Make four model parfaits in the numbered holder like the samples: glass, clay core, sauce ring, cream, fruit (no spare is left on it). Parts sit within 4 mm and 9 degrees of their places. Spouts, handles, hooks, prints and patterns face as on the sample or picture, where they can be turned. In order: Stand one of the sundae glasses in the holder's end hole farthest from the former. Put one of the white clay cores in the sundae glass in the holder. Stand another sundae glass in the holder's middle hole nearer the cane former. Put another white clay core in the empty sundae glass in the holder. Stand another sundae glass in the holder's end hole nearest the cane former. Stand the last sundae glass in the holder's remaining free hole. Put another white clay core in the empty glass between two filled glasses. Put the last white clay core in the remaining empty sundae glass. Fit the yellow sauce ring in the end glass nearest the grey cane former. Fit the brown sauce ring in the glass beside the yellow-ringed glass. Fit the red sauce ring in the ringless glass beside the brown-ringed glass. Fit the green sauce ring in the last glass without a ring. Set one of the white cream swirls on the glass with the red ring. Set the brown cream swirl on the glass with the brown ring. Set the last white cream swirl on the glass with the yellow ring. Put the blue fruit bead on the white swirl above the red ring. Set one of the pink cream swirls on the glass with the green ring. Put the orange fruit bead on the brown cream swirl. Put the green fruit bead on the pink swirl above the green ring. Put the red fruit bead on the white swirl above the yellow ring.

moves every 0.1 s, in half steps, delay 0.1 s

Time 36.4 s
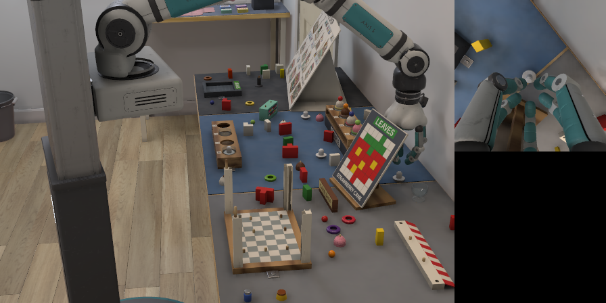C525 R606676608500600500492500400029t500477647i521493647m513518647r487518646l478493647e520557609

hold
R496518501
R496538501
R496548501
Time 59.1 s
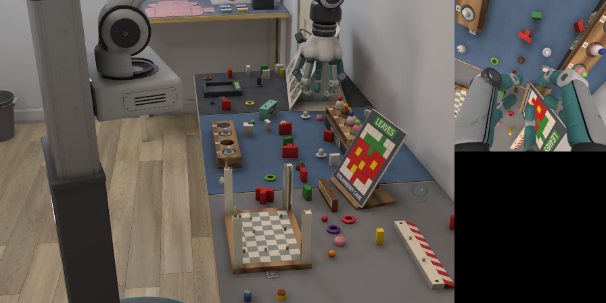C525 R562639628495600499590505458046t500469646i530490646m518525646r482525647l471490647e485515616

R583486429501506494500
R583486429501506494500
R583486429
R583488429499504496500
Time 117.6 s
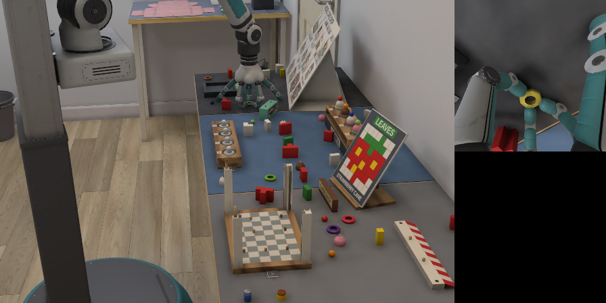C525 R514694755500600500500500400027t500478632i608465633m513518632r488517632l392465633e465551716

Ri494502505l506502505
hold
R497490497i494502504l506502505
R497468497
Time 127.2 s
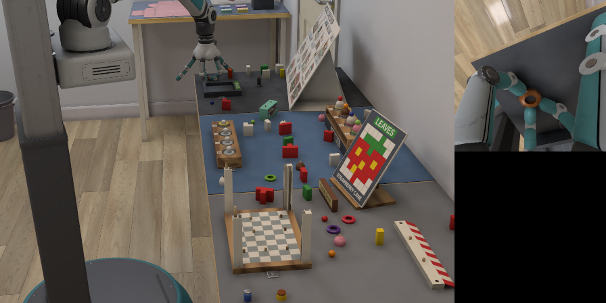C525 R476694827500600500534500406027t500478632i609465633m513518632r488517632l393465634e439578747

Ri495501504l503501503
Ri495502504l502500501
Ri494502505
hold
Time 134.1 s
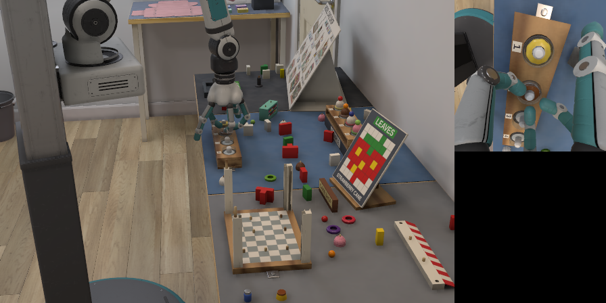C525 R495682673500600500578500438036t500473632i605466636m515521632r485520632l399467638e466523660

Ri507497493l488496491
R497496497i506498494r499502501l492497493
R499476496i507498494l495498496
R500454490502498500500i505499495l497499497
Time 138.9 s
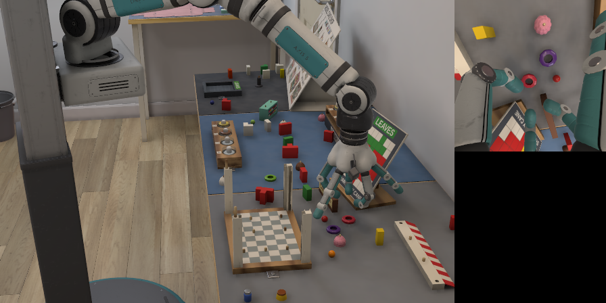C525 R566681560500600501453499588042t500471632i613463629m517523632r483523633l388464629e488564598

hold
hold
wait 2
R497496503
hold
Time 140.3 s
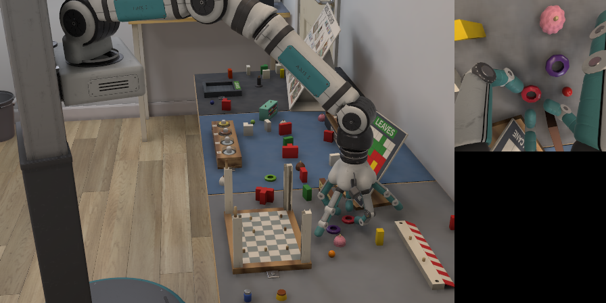C525 R566694560500600500454500589042t500471632i613463629m517523632r483523633l388463629e490573597

R496508501
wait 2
Rt500500501
Rt500502501m500499501r501499501
Rt500505500m498496500r503496500
Rt500505500
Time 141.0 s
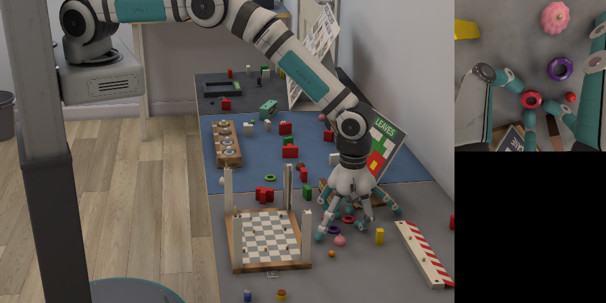C525 R566694560500600500454500589040t500472633i613463629m516523632r483522633l388463629e490574597

Rt500505500m497496500r503496500
Rt500504500m497497500r503496500
R498500502t500503500m497497500
Rt500504500m497497500r503496500
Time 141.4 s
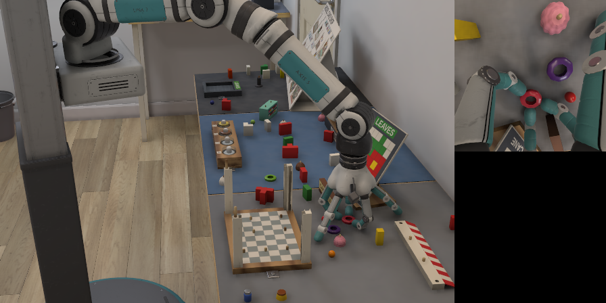C525 R566694560500600500454500589028t500478632i613463629m513518632r487517632l388463629e490574597

Rt500500499i499500501m499500500r500500499
Rt500502498i497501503m499498498r501498498l504501504
Ri494502506l506502505
Rt500503499i493503507m498498499r502498499l506502505
Ri493503506l506502505
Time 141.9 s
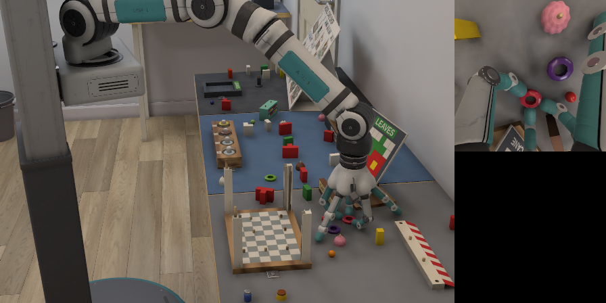C525 R566694560500600500454500589027t500478632i609464632m513517632r487517632l392465633e490574597

Ri494502505l506502505
hold
Ri495501504l506502505
R497498503
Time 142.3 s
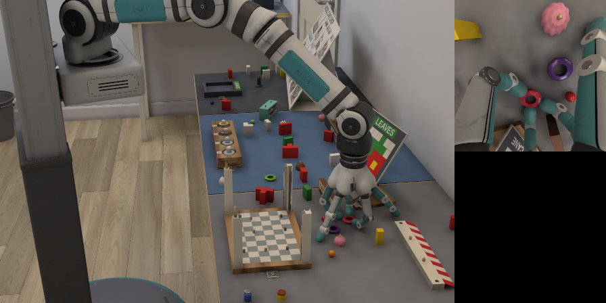C525 R566694560500600500454500589027t500479632i607466635m513518632r487517632l394466635e490574598

R496478501
R494452501
R484422503m499497499r501497499
R469404509
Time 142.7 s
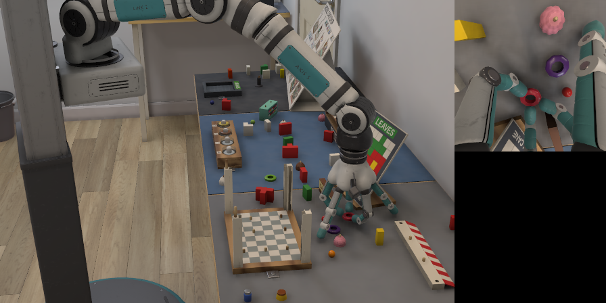C525 R566688560500600500454500589026t500479632i603466638m512517632r488517632l398467639e489565598

R448406513
R429418521t500503498
R422434539500502502500
R423452560
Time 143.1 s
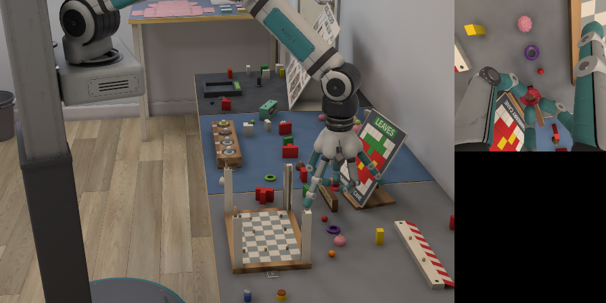C525 R552668565501600500454500589026t500479632i602466638m512517632r488516632l398467639e479543602

R427470577500502502500
R431484586
R438494593500502502500
R441498597
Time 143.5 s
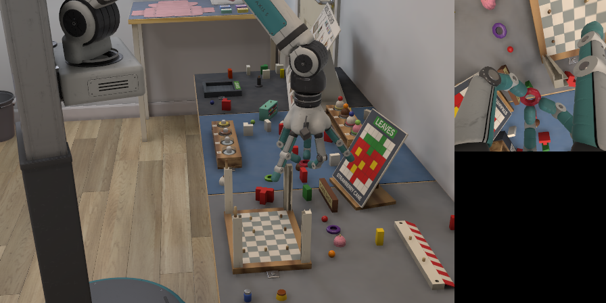C525 R539664580500600500455500589026t500479632i602466638m512517632r488516632l398467639e471528611

R443502598500502500500
R445504598
R445504596502502500500
R445504596502502502500
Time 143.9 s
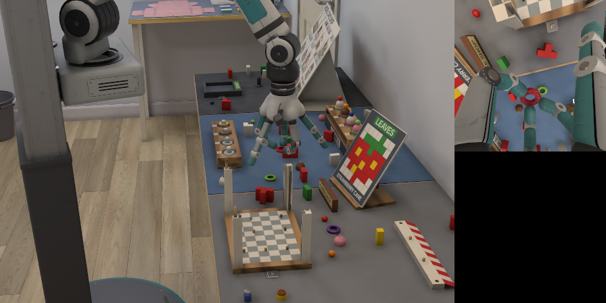C525 R527665602500600499456501590026t500479632i602466638m512517632r488516632l398467639e466521621

R445504596500502502500
R447504597500502500500
R445506596502502500500
R445508596502502500500
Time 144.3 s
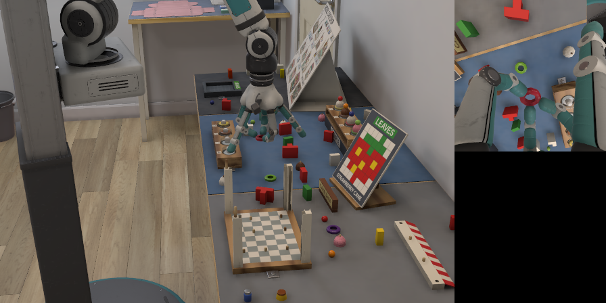C525 R516666623500600499458501591026t500479632i602466638m512517632r488516632l398467639e462516631

R444510594
R444514594502502502500
R444516592
R447516585
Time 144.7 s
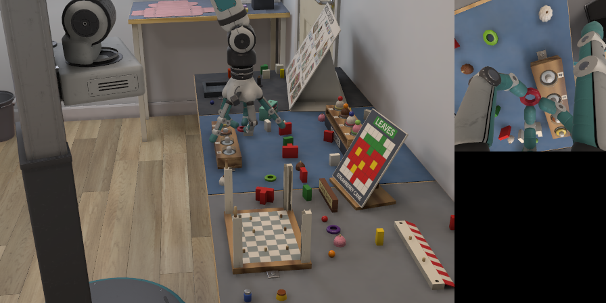C525 R502669646500600500459500591026t500479632i602466638m512517632r488516632l398467639e459514641

R455514569
R468510550
R483506524
hold
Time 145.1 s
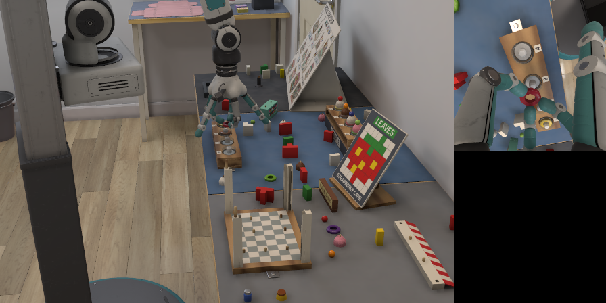C525 R495672657500600500459500591026t500479632i602466638m512517632r488516632l398467639e458515648

hold
R500498498
hold
hold
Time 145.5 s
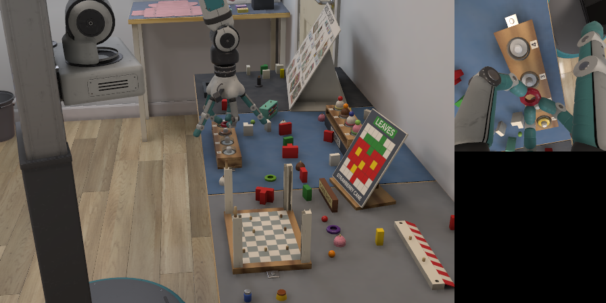C525 R495672657500600500459499591026t500479632i602466638m512517632r488516632l398467639e459515648

hold
R499500496
Rm500497498
hold
R500498498
hold
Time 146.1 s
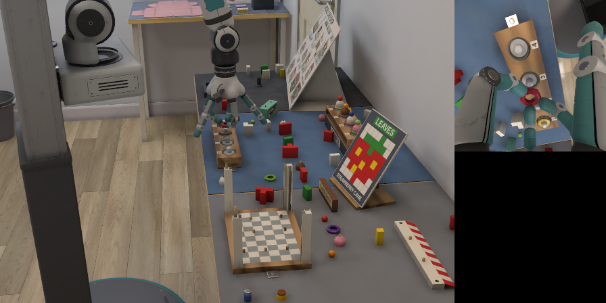C525 R495672657500600500459499591026t500479632i602466638m513516632r488516632l398467639e459515648

R500508500
R500524502
R500534502500502498500
R500538500
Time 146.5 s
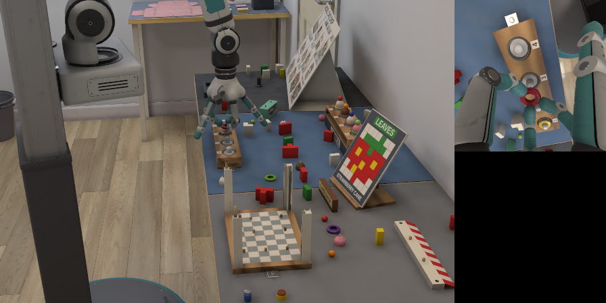C525 R496677657500600500460500592026t500479632i602466638m513516632r488516632l398467639e463518649

R500530498500500500500
R500520498
R498512498
R498510498
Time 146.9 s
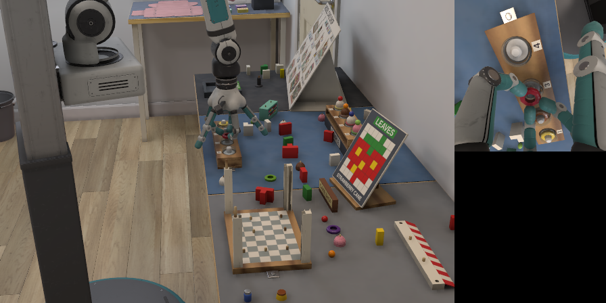C525 R496682657500600500460500592026t500479632i602466638m513516632r488516632l398467639e468522650

R498506498
hold
Rm498498499
hold
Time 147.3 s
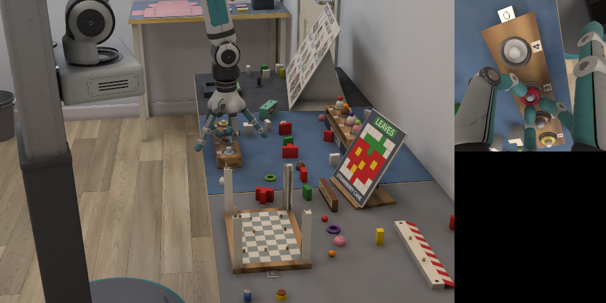C525 R496683657500600500460500592026t500479632i602466638m513516632r488516632l398467639e468522650

hold
R500498498t500502499m499499499r501499499
Rt500499500m500500499r501500500
R500496498m501500500r500501500
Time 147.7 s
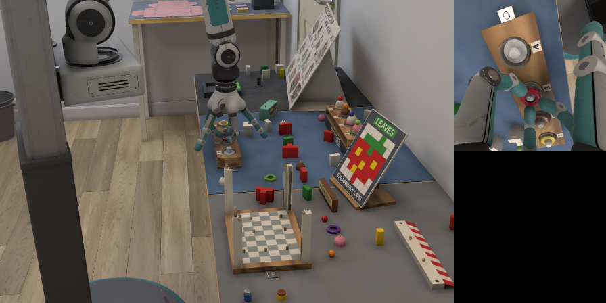C525 R496683657500600500460500592026t500479632i602466638m513516632r487516633l398467639e468522650

Rm501501500r499501500
Rt500498500i501500499m501502500r498502500l499500499
Rt500495500i505498496m503505500r496505500l494498495
Rt500493500i505499496m503506500r496506500l492497494
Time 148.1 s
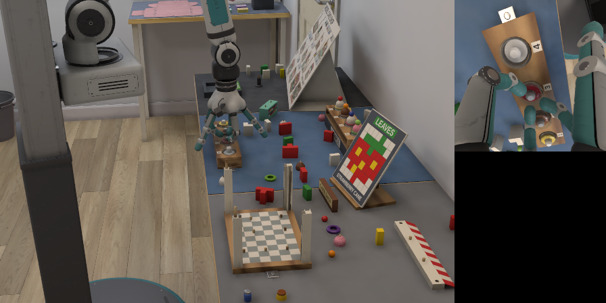C525 R496682657500600500460500592029t500477632i602467639m514517632r487517632l398467639e468522650

Rt500495500l491497493
Ri505499496l494498494
R500496498i507498494l496499496
R500474498r500501500
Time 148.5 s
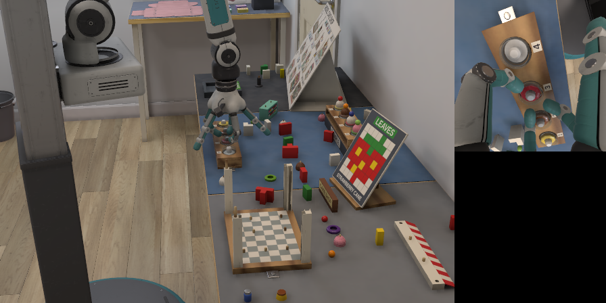C525 R496682657500600500460500592041t500471632i608465634m517523632r483523633l390464632e468522650

R502452491
R519452465500498500500
R540468436500494500500
R554492417500492500500
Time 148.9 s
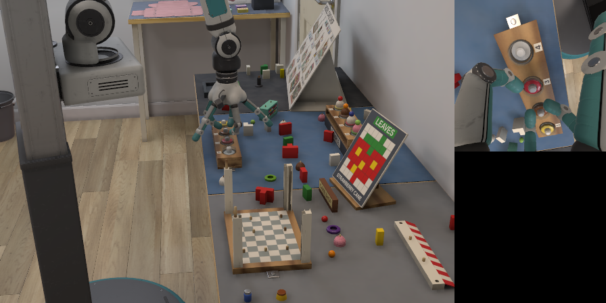C525 R500674651500600500458500591041t500471632i612464630m517523632r483523633l388464629e462517644

R558508408500492500500
R559518403500490500500
R559518405498490498500
R558518408498492498500
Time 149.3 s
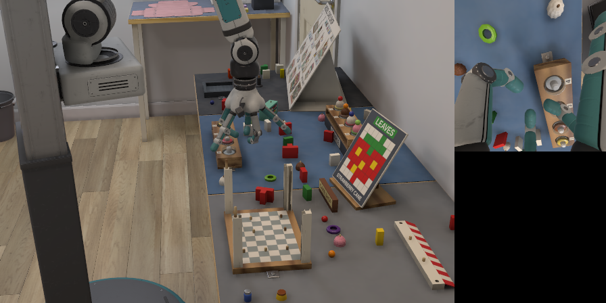C525 R512676633500600501452499588041t500471632i612464630m517523632r483523633l388464629e470522633

R555516413498492500500
R544514427500494500500
R532510448500496498500
R515504472
